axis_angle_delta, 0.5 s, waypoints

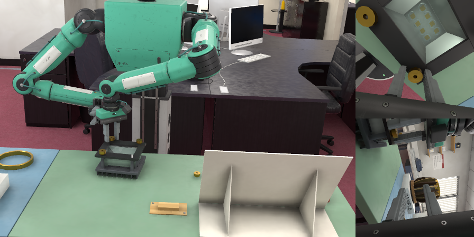R 301 -172 125, 100 0 0, 0 0 100, 30. L 420 -61 98, -1 0 -100, 69 -72 0, 31. Base. Camera 2004 375 805, -93 -11 -35, -13 99 4

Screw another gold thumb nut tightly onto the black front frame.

right position: 0.0 0.0 0.0
left position: 0.0 0.1 0.0; rotation: 0.00 0.00 1.00 68.8
base: 0.0 0.0 0.0
